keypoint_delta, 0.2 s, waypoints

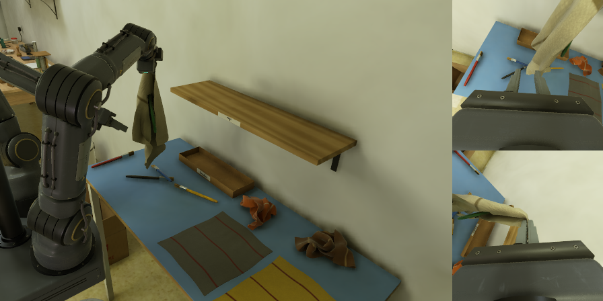R -223 277 1083, -2 47 88, -1 -88 47, 2. L -341 506 1059, 54 65 52, 77 -15 -61, 29. Base. Camera 784, 3 48 88, 100 -6 0

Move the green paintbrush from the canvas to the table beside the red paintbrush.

R500500500500496502500504498 L527490475508481511507486509 B500500500
